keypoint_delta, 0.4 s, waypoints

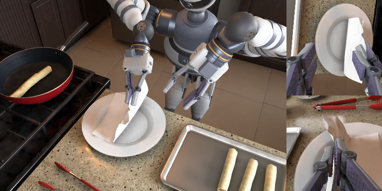R -33 585 576, -15 53 -83, -93 21 30, 2. L 97 509 525, -55 83 -9, -81 -51 28, 57. Camera 1606, 0 70 71, 100 0 0

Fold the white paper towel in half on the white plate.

R500500500504498499496500501 L560478509513517509526508503
